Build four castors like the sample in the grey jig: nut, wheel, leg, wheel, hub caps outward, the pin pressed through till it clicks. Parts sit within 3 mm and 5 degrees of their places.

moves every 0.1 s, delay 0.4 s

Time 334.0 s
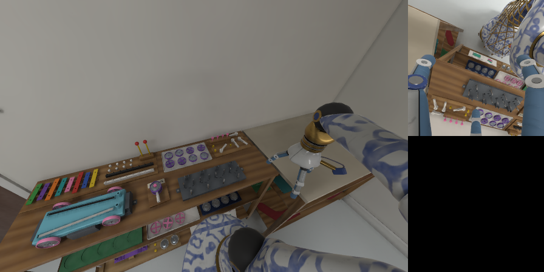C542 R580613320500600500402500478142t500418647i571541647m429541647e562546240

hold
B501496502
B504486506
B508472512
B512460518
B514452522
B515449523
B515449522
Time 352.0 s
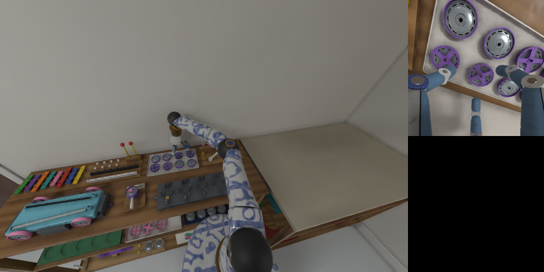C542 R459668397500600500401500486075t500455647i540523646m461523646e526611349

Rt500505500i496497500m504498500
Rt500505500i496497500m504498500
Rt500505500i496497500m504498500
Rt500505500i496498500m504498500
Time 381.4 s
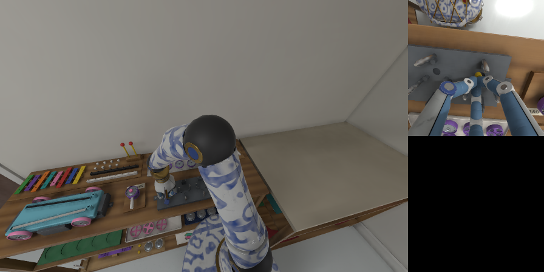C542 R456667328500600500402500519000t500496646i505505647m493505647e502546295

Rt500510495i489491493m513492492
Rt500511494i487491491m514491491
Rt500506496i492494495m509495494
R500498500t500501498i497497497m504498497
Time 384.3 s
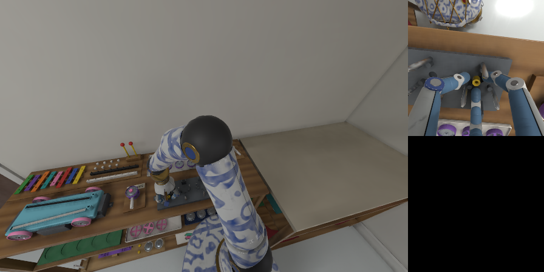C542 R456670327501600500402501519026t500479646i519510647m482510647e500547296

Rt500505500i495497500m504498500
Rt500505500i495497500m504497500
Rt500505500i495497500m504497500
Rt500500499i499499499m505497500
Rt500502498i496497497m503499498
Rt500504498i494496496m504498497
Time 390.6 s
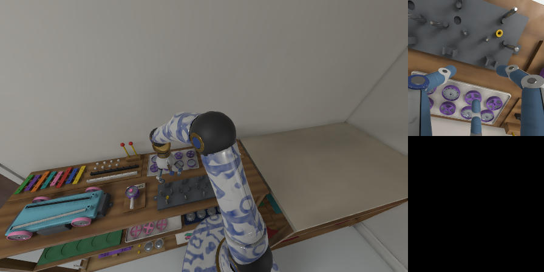C542 R455656353500600499400500500079t500454647i541524647m457525647e504550305

R502509547501491501500
R502512543501491501500
R502515537501492500500
R501516527501495500500
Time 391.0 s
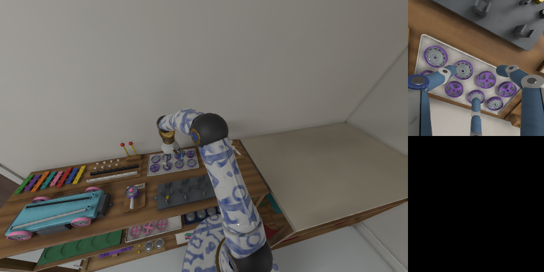C542 R457656375501600499401501485078t500453647i541524647m459524647e503560318

R500516515
R500511506501499500500
R500504501
R500501500
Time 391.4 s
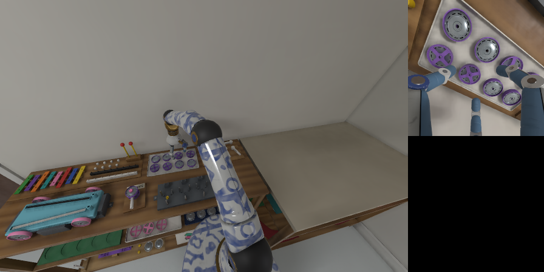C542 R458661393501600499404500472078t500453647i541524647m459524647e501574330

hold
hold
R499508499500497501500t500505500i496497500m504498500
R498516499500495501500
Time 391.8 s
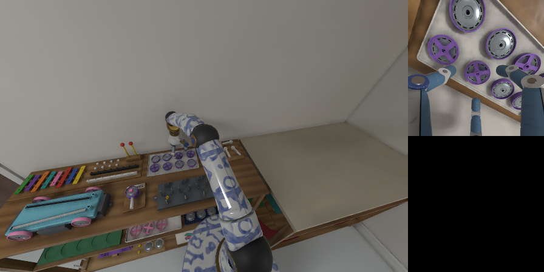C542 R458666398501600499405501469078t500453647i541524647m459524647e500580333

R499517500500496500500t500505500i496497500m504498500
R499513500501497500500t500506500i495497500m505497500
R499509499t500506500i495498500m505497500
R500505499t500506500i495498500m505497500
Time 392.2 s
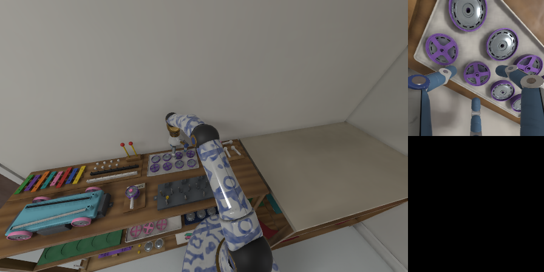C542 R458669398500600500406500466073t500456647i539522647m461523647e500580333

R500503500t500506500i495497500m505497500
R500503500499500500500t500506500i495497500m505497500
Rt500506500i495497500m505497500
Rt500501500i500500499m505497500
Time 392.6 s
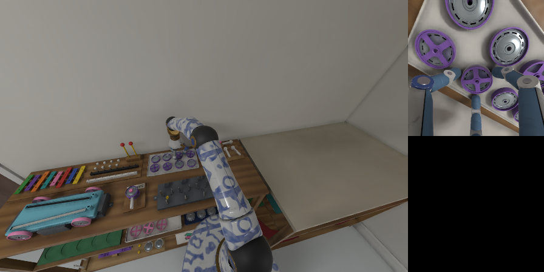C542 R457674398500600501407500463061t500463647i533519647m466520647e500582335

Rt500501499m502499499
Rt500506498i494496498m505497498
Rt500510497i489493497m508496497
Rt500511497i488493497m510495497
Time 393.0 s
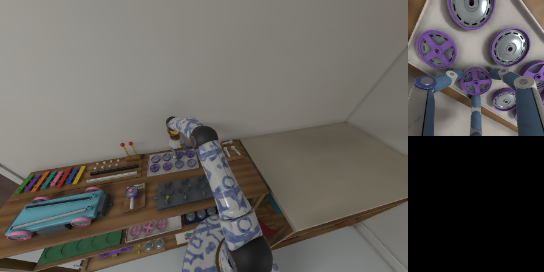C542 R457674398501600501407501463053t500465647i530518647m470517647e500582335

R499500499
R499496498
R500488496t500509498
R500482494
R499479487500501500500
R498476479500502500500
R497475469500503500500
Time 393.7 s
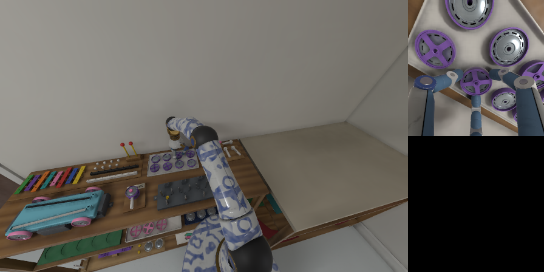C542 R457673397501600500407501463050t500467646i529517646m472517646e500582334

R497477461499504500500
R497481456499505499500
R496486455499505499500
R496489454499504500500
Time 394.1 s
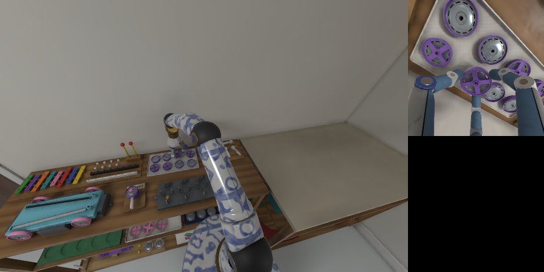C542 R457664392500600501407500464050t500467647i529517646m472517646e501573329

R497491453499505500500
R497493453499505499500
R496495452499505499500
R496497452499505499500
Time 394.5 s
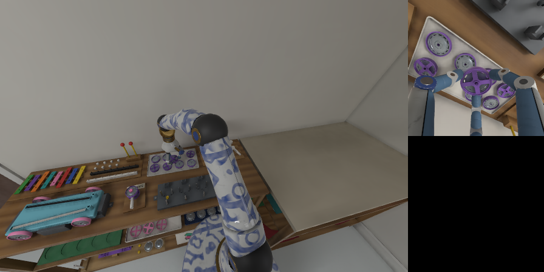C542 R455656373500600501404500471050t500467647i529517646m472517646e503559317

R497499454499504499500
R497501459499504500500
R497503464499504500500
R498505475
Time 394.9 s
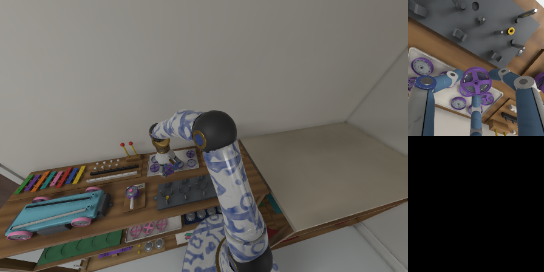C542 R453653352500600501402500478050t500467647i529517646m472517646e505549304

R499506484500501500500
R499503492500501500500i490492497
hold
hold
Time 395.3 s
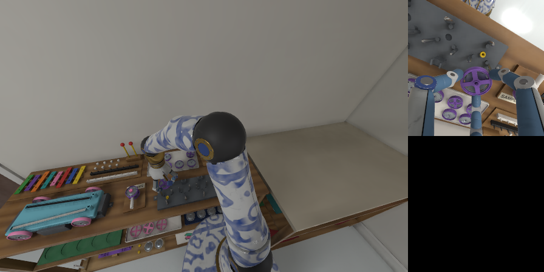C542 R452653334500600500401500485050t500467647i529517646m472517646e506544295

hold
R505503495
R509507491
R507509493
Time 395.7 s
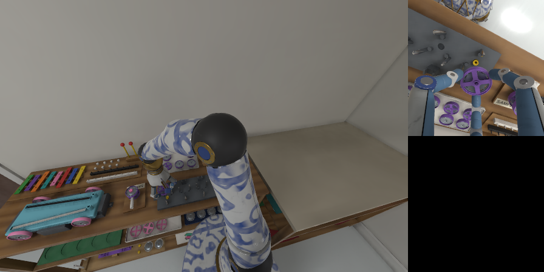C542 R451655329500600500401500486050t500467647i529517647m472517646e506544293

R502510498
R500513500
R500517500
R500517500
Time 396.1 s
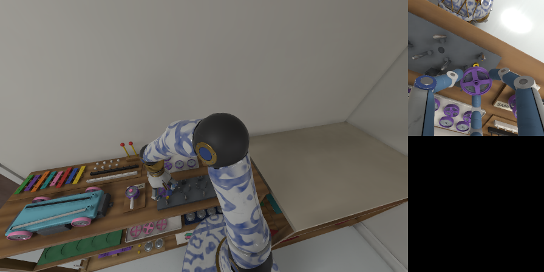C542 R453656327500600500401500486050t500467647i529517647m472517646e507543292

R500515500
R500510500
R500506500
hold
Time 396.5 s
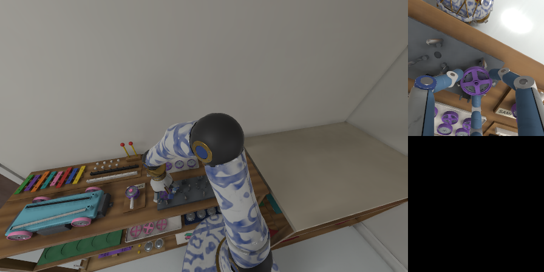C542 R454662327500600500401500486050t500467647i529517647m472517646e505545295

Ri489493496m509493497
R500500500
hold
Rt500507498i492494497m507496498
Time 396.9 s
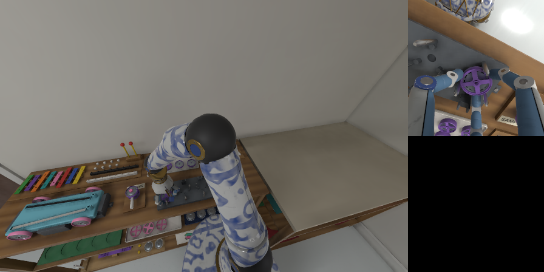C542 R454668327500600500401500486050t500467647i529517647m472517646e502547297

Rt500502499i497498499m503499499
R500501500t500499500i501500500m500501500
Rt500499500i501501500m499501500
Rt500498500i502501500m498501500
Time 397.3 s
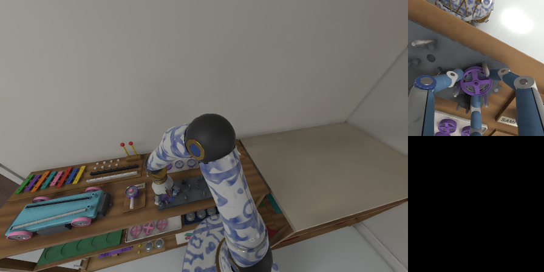C542 R454668327500600500401500486050t500467647i528517646m471516646e502547297

Rt500498500i502501500m498501500
R501498500t500497500i502501500m498501500
R501494500
R501489501500501500500
R503483504500503500500m499500500
R507479508500507500500
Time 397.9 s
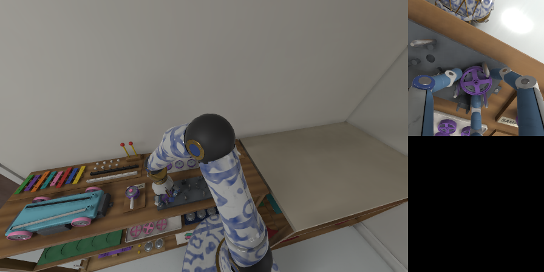C542 R454668327500600500401500486056t500464647i531518647m469518646e502547297

R515479516500515500500
R522483524500522499500
R527487531499527499500
R530490534500530500500
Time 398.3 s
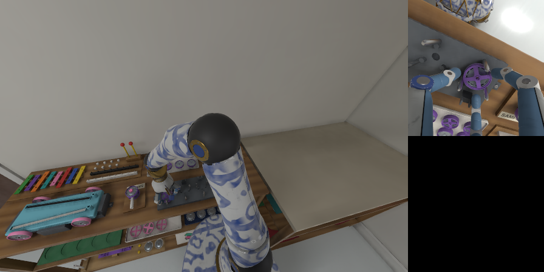C542 R455663327500600500401500488059t500462647i532519647m468519646e505545295

R532492536500532500500
R532494536500532499500
R533497537500533499500
R532498536500532500500
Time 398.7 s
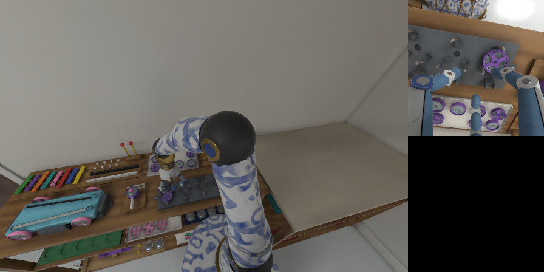C542 R464656337500600500402500520059t500462647i532519647m468518646e510543293

R533499536501532499500
R533501537501533499500
R532503536500532500500e498509518
R533505536500532500500
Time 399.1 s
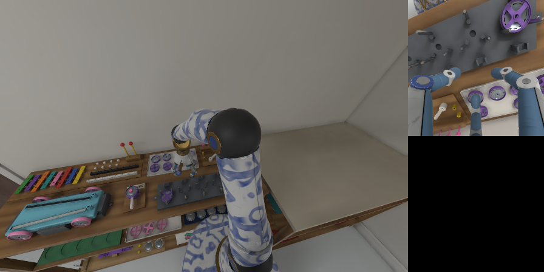C542 R478653353500600499424500565059t500462647i532519647m468518646e513544297

R532507536501532499500
R531509535501531499500
R528513531500527500500
R523515525500522500500
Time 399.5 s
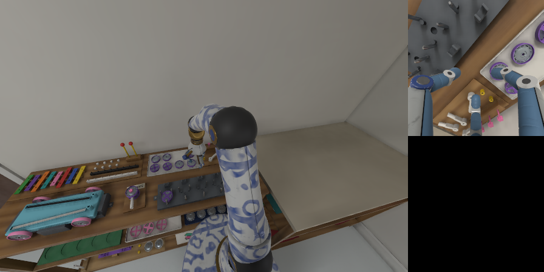C542 R493653369500600499465501594059t500462647i532519647m468518646e514547304

R515515516501514500500
R507513507501507500500
R503508502
hold
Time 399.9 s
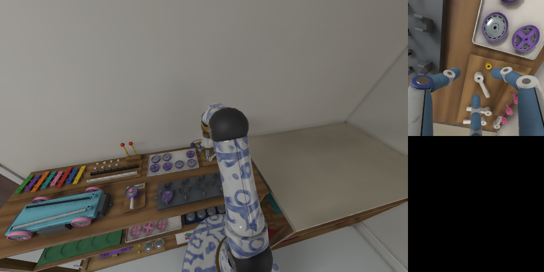C542 R505657383500600499506501600059t500462647i532519647m468518646e514554315

hold
R499499500
R499500500t500503500i498498500m502499500
R500505498t500505500i496497500m504498500
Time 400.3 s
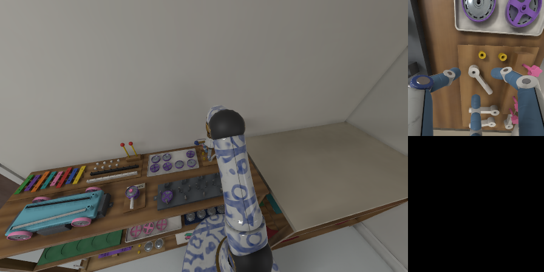C542 R511663389500600499525501597059t500462647i532519647m468518646e514558320

R500510496t500505500
R500511497t500505500i496498500m504498500
R499511498t500505500i496498500m504498500
R500510499t500505500i496498500m504498500
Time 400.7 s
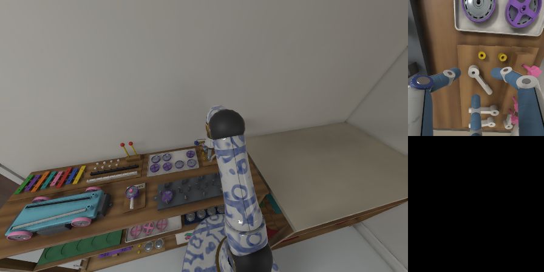C542 R511663389500600500525500597058t500463647i532519647m468518646e514558320

R500508500t500505500i496498500m504498500
R500506500t500505500i496498500m504498500
R500505500t500505500i496498500m504498500
R500504500t500505500i496497500m504498500
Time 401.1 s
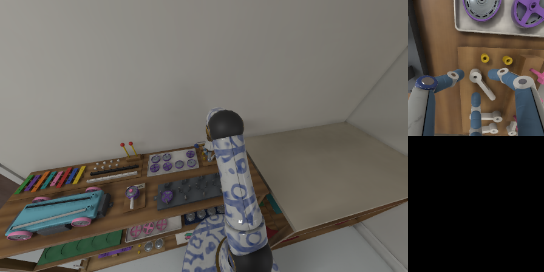C542 R511668388500600500524500597046t500469647i527516647m473516646e514559321

R500502500t500505500i496497500m504498500
Rt500505500i496497500m504498500
Rt500505500i496498500m504498500
Rt500505500i496498500m504498500
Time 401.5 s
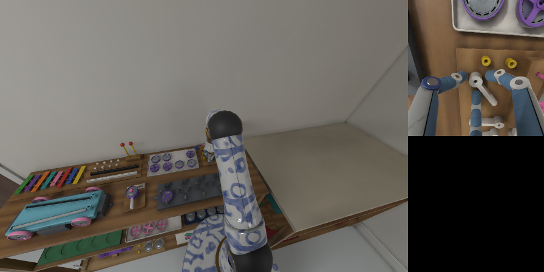C542 R511671388500600500524500597035t500476647i523513647m477513646e513560322

Rt500505500i495498500m504497500
Rt500500499i500500499m501499500
Rt500504498i495497497m504498498
Rt500507496i491494495m508495496
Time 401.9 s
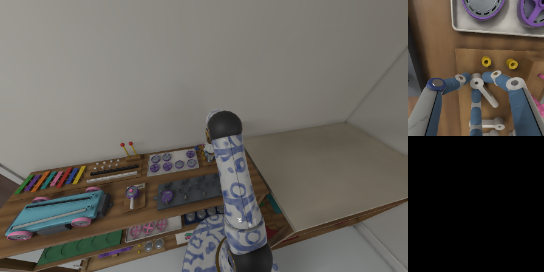C542 R511671388500600500524500597024t500482647i518510647m482511646e513561323

Rt500508496i490494495m509495495
R500497500t500506497i492495496m507496496
R499494499
R497488497500499499500i492495497m507497497
